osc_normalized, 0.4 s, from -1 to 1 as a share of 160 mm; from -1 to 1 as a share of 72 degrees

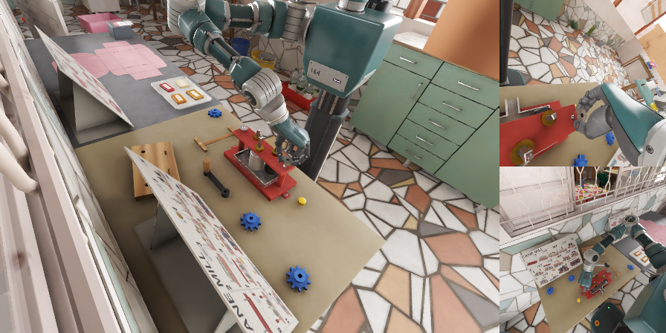R 343 82 136, 9 7 -99, -57 82 1, 20, tips 15 28 124, 24 62 126, 6 64 125, -10 43 56, -22 42 51. Base. Camera 821 296 592, -58 -41 -71, -67 74 11

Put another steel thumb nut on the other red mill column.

[0.002, -0.025, 0.001, 0.000, 0.000, 0.000, 0.89, 0.000, 0.000, 0.000, 0.000, 0.000, 0.000, 0.000, 0.000, 0.000, 0.000, 0.000, 0.000, 0.000, 0.000, 0.000, 0.000, 0.000, 0.000]
